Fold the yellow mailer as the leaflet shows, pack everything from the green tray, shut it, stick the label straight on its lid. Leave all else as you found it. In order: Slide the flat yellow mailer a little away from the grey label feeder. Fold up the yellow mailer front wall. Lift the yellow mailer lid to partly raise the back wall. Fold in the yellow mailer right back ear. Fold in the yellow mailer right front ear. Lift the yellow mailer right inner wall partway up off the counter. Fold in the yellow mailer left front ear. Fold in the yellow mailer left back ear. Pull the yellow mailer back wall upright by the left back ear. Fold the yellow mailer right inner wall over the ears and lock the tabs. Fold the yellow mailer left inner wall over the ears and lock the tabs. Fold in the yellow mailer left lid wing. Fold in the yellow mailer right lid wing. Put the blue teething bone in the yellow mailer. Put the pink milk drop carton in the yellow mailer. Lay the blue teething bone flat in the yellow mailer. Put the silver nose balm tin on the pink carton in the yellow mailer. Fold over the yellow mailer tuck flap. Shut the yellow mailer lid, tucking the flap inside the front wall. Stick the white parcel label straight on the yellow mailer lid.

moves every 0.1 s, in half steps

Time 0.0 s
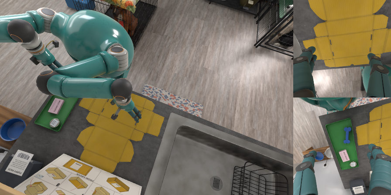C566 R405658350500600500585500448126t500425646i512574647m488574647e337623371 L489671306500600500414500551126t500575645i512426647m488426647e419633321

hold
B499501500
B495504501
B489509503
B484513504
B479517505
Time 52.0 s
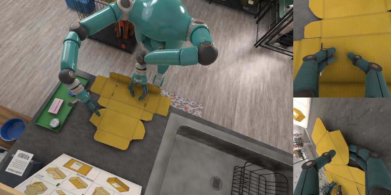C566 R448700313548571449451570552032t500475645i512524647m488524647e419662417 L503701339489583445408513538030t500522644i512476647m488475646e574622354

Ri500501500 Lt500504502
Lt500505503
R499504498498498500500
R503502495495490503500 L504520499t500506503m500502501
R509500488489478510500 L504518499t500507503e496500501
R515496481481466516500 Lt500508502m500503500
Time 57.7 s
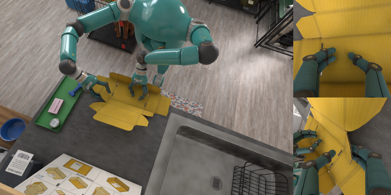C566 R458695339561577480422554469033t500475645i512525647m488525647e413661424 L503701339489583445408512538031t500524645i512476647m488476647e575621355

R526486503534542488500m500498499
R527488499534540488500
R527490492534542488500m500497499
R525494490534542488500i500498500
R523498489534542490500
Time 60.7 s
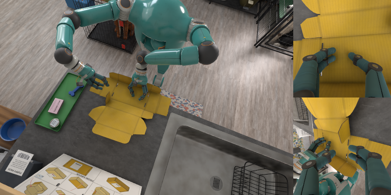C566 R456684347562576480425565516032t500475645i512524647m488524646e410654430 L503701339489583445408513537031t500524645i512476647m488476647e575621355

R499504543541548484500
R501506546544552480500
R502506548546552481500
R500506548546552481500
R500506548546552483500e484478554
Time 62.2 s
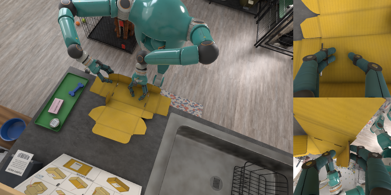C566 R462697365567571478501529596032t500475645i512525647m488524646e402652450 L503701339489583445408512538031t500524645i512476647m488475647e575620355

R503490466468466511500
R509492471464462511500e507508473
R512494478462460511500e505506481
R513494483462460513500i500498499e504508484
R515494483462460513500i500497499e506506483
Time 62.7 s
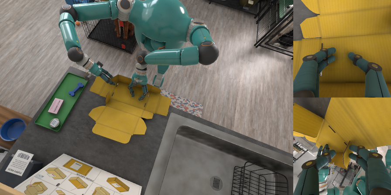C566 R465695359567571478464557574033t500475645i512525647m488524646e404655443 L503701339489583446408512538031t500524645i512476647m488475647e575621355

R516498486462462511500 Lt500512502
R517498490462462511500i500497500 Lm500501500
R517502496462460511500 Lm500501500
R517500496462460511500
R518502494464462511500
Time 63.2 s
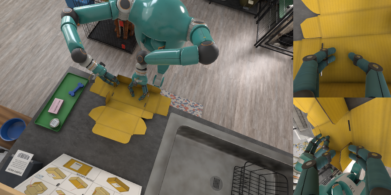C566 R470695357567571478437570532032t500475645i512523647m488524646e405658440 L503701338489583445408513537031t500524645i512476647m488475647e575621355

R530504489466466512500 Lt500511503
R543508486471470509500 Lm500501500
R554512489484482504500i500501500
R556514498496494501500
R548512506m500498501
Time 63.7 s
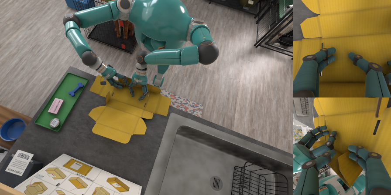C566 R483697355567571478429570508032t500475645i512523647m488525646e408661434 L503701339489583445408512538031t500524645i512476647m488475647e575621355

R530508512
R497500505 Lm500502500
R468496496
R447492491507508498500
R436490492514514495500e491486518
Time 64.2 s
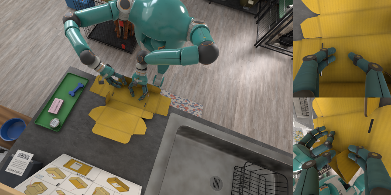C566 R479696356567571478430570511031t500475645i512524647m488523647e407661435 L503701339489583445408512538031t500524645i512476647m488476647e575621355

R440488499522524493500m500500499
R451484506532532489500m500501499 Lt500510503
R453468507536536489500
R452454502534536490500m500501500
R459458500527530490500
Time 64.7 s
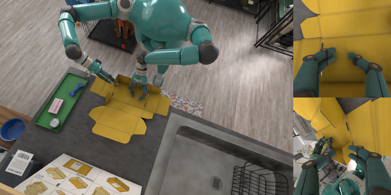C566 R465689357567571478444568548032t500475645i512524647m488524646e405655441 L503701339489583445408512538031t500524645i512476647m488475647e575621355

R471470499520520493500 Lm500503500
R486484498511510497500
R494496499504504499500
hold
R499502498
R497502495500498502500 Lm500503499
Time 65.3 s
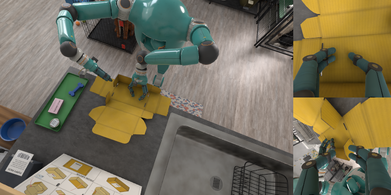C566 R461684357567571478452564560032t500475645i512524647m488524646e405653442 L503701339489583445408513538031t500524645i512476647m488476647e575621355

R488502489497492514500
R478502480494486525500
R468500471492478539500
R461502465490474549500
R457504460489472553500
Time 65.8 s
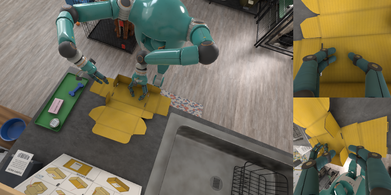C566 R455685352549586482428551547032t500475645i512524647m488524647e409649433 L503701339489583445408512538030t500524645i512476647m488478646e575621355

R456510456489472553500 Lm500500501
R456526439491476543500
R459544428494482532500
R470558439497490518500 Lm500499500
R483560461e517518475 Lm500498500
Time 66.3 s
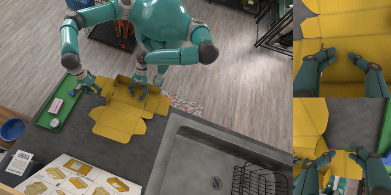C566 R443693337520597483407524528032t500475645i512524647m488524647e418648419 L503701339489583445408512538030t500524645i512476647m488478646e575621355

R492556482
R499546498
R503532511 Lm500498501
R507520522 Lm500498501
R510516527
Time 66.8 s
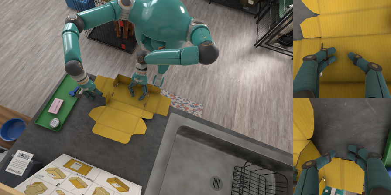C566 R443702337520596482407524528029t500475645i512523646m488520645e417651420 L503701339489583445408512538030t500524645i512476647m488477646e575621355

R509514529m500505502 Lm500497501
R506514526i500502501m500507503
R505510520m500508503
R504496509m500509503
R501478504i500502500m500509503
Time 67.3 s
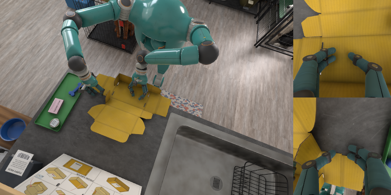C566 R445702343520597483407524528031t500475645i512524647m488522646e414651424 L503701339489583446408512538030t500524645i512476647m488476647e575621355

R492462525501500490500i500501500m500508502 Lt500512502
R486454556499500481500
R480464588498500475500m500501500 Lt500511502
R478478604500498469500i500499500m500496499 Lm500497501
R478484610500498467500
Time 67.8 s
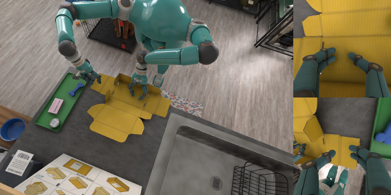C566 R442692360536591482412540527034t500475645i512524647m488528648e405649443 L503701339489583446408513538031t500525645i512476647m488476646e575621355

R479484608500498467500m500496499e471488623
R484486589501498473500 Lt500510503
R489490561501498480500
R492496531
hold
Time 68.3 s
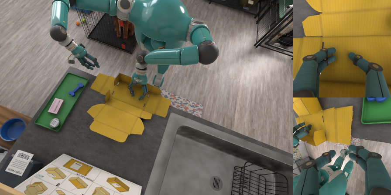C566 R439689381554582481422557526032t500475645i512524647m488524647e401646465 L503701339489583446408513538031t500524645i512476647m488476646e575621355

hold
hold
Lm500497501
R500506498
R500522498500502500500
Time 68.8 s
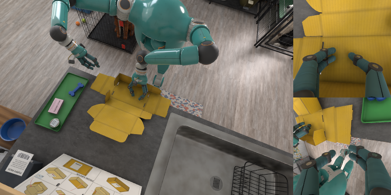C566 R439689381554582482422557526032t500475645i512524647m488524647e401646465 L503701339489583446408512538031t500524645i512476647m488476646e575621355

R503544497500504500500
R505566495500506500500
R510578494500508498500 Lt500510503
R523566489
R537540483500504500500
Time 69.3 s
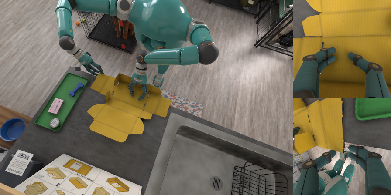C566 R443706379554582479424558530032t500475645i512524647m488524647e400651465 L503701339489583446408512538031t500524645i512476647m488476647e575621355

R542506480501502502500
R540478481501500504500
R526452480502500507500e505482470
R515436475503500511500
R510432461502502515500
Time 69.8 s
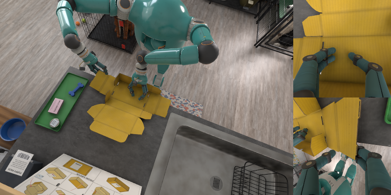C566 R450697374549585480421553531032t500475645i512524647m488524647e401649457 L503701339489583446408512538032t500524645i512476647m488475647e574620355

R512440452500506516500
R518442445493508519500
R524448446489508520500 Lt500509503m500499500
R538452456485508517500
R552456466484510513500
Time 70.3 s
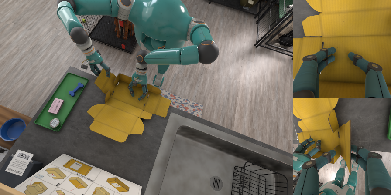C566 R456682361533590472415541533033t500475645i512525647m488525647e405643444 L503701339489583446408512538032t500524645i512476647m488474647e574620355

R563464471485508511500i500499499e521472464
R565472473489506510500m500499499 Lt500510503m500501500
R555484477494504507500
R537490483m500498499
R501496496m500497500 Lm500501500
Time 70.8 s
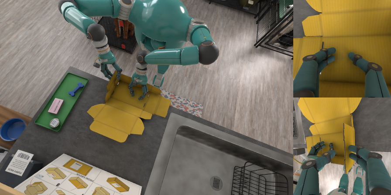C566 R471674355524590463414538534032t500475645i512523646m488525646e411638434 L503701339488583446408512538032t500524645i512476647m488475647e575621355

R466492510500498498500 Lm500502500
R444478519501498496500
R439462520503498497500i500500501
R455456513
R476460506500500498500 Lm500503500
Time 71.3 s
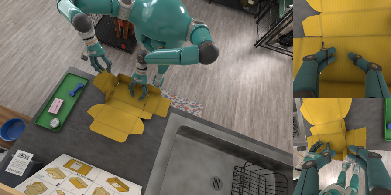C566 R459666360526589464414539534031t500475645i512524647m488523647e408637442 L503701339488583446408512538031t500524645i512476647m488475647e575621355

R489476501m500501500
hold
Lm500503499
Lt500510502
hold
Lt500510502m500501500
R499502496
hold
Lm500499500
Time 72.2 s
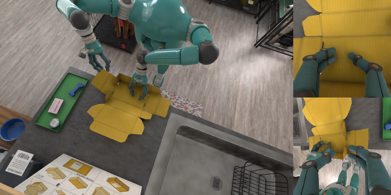C566 R458664360527589463415539534032t500475645i512524647m488524647e408636442 L503701339489583446408512538031t500524645i512476647m488477646e575621355

hold
hold
L506490500
R501504496501500502500 L514458502
R514508495502500515500 L530420505t500503501
R528514495503502530500 L550402513500498500500t500495499
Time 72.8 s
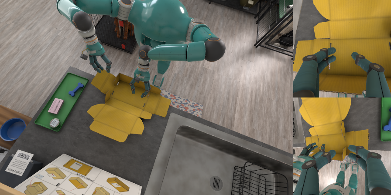C566 R460665359520591465412533534032t500475645i512524647m488524647e409636440 L508689340490584446408513538039t500533647i512476647m488477646e580616356

R546522491503502546500 L579422516505494503500t500493498e594462522
R558534484504502557500e562462417 L595456514515488508500t500494499e609482517
R571550471503502554500 L583482507528478513500t500496499e601506509
R581566459502502542500 L557494502536468520500e581518504
R574586451502502523500 L537502499542464523500e565526502
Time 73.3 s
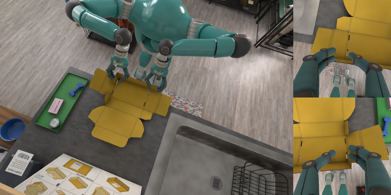C566 R477678352479592467407492536032t500475645i512524647m488524647e427629417 L527680343487592463402494520032t500525646i512476647m488477646e606613360

R564596450 L528502497544464523500e557526502
R540604463 L523504498544464523500
R519598476498500500500 L521504497542464523500
R505580489 L521508497542466523500
R503552497 L519506497541466525500
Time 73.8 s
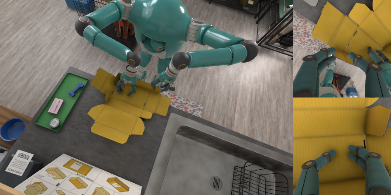C566 R484702344477592467408490537031t500476645i512524647m488524647e436641405 L533682343472596496406472480032t500525645i512476647m488477646e621621361

R500532500 L521506499544464523500
R500532502 L521508497544464523500
R498532501 L518510494544466523500
Rt500497502m500498501 L518510494542466523500
Rm500500501 L519510497542464523500
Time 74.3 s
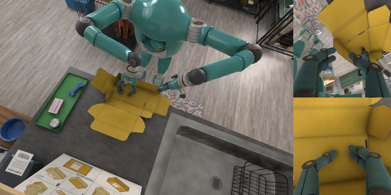C566 R485702344477591466407491537030t500478644i512524647m488526646e436642404 L539683344449584519427469439032t500525645i512476647m488477646e633630364

Rt500502500i500496498m500498500 L519508497542466523500
Rt500506499i500493498m500494500 L516506496534472519500
Rt500506499 L509504496523480514500
Rt500507498i500495498m500491499 L502504499513490507500
Rt500505499i500497499m500492500
